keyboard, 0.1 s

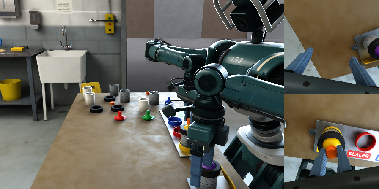R 181 364 889, 0 100 0, -48 0 88, 23. L 138 332 510, -2 100 -3, 50 3 87, 82. Base. Camera 490, 0 29 96, 100 -1 0

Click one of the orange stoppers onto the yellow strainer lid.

R> a1 f3 x23
